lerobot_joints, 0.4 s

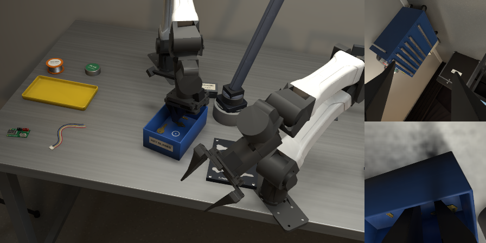R joints 72 8 117 49 84 -46, 163 -31 27, -7 14 -99, -88 -47 -1, 18. L joints -15 -57 150 31 76 21, 284 305 128, 83 -1 -55, -26 87 -41, 75. Camera 589 763 796, -37 -66 -66, -89 45 5
{"right_j1.pos": 71.7, "right_j2.pos": 7.6, "right_j3.pos": 117.3, "right_j4.pos": 48.6, "right_j5.pos": 83.6, "right_j6.pos": -46.3, "right_grip.pos": 24, "left_j1.pos": -15.4, "left_j2.pos": -57.0, "left_j3.pos": 150.1, "left_j4.pos": 31.5, "left_j5.pos": 76.4, "left_j6.pos": 20.6, "left_grip.pos": 100}

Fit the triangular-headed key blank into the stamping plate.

{"right_j1.pos": 71.7, "right_j2.pos": 8.0, "right_j3.pos": 119.1, "right_j4.pos": 46.7, "right_j5.pos": 83.7, "right_j6.pos": -46.3, "right_grip.pos": 24, "left_j1.pos": -15.4, "left_j2.pos": -57.0, "left_j3.pos": 150.1, "left_j4.pos": 31.5, "left_j5.pos": 76.4, "left_j6.pos": 20.6, "left_grip.pos": 100}
